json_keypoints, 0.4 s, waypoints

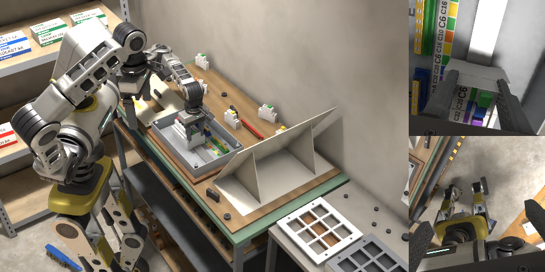R 297 -167 533, 0 0 -100, 0 -100 0, 110. L 332 270 81, 0 0 -100, -72 -70 -1, 44. Base. Camera 664 -1083 1281, -16 74 -66, 98 19 -3
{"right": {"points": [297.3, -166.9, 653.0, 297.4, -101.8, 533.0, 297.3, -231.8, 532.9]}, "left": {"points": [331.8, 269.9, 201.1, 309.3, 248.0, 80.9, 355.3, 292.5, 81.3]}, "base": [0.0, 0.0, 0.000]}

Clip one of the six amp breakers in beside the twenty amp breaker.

{"right": {"points": [297.6, -167.0, 652.6, 297.7, -101.9, 532.7, 297.7, -231.9, 532.6]}, "left": {"points": [331.8, 269.5, 184.9, 312.8, 251.2, 64.8, 351.6, 288.8, 65.1]}}
